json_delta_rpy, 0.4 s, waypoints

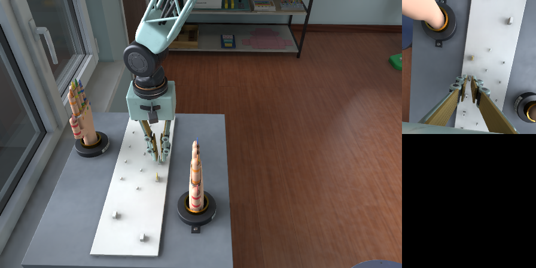R 881 -287 832, -1 0 -100, 100 1 -1, 14. Base. Camera 741 404 1544, 1 -74 -67, -100 -2 1

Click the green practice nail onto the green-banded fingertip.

{"arm": {"position": {"x": 0.0, "y": 0.0, "z": 0.4}, "rotation": {"roll": 0.0, "pitch": -0.6, "yaw": 0.0}, "grip": 0.00}, "base": {"forward": 0.4, "left": 0.0, "turn_left": 0.0}}
